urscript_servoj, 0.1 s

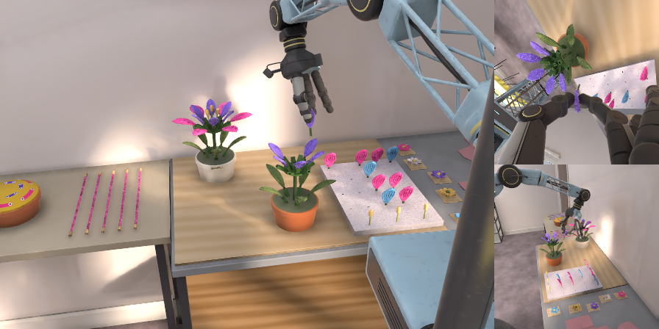R joints -19 59 -5 56 3 96 40, 778 210 288, -48 -14 -86, 81 -46 -38, 4, tips 0 -15 176, 30 120 160, 0 12 178, -30 117 164. Torso joints 598. Camera -433 467 864, 86 -6 -51, -9 -100 -3
servoj([-0.3235, 1.0293, -0.0869, 0.9689, 0.0607, 1.6738, 0.6915])
rq_move(249)
set_thumb([0.000, -0.015, 0.176])
set_index([0.030, 0.120, 0.160])
set_middle([0.000, 0.012, 0.178])
set_ring([-0.030, 0.117, 0.164])
set_torso([0.598])

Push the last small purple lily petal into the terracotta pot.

servoj([-0.3272, 1.1116, -0.0036, 0.8430, 0.0235, 1.8175, 0.4450])
rq_move(253)
set_index([0.030, 0.121, 0.160])
set_middle([0.000, 0.011, 0.178])
set_ring([-0.030, 0.122, 0.159])
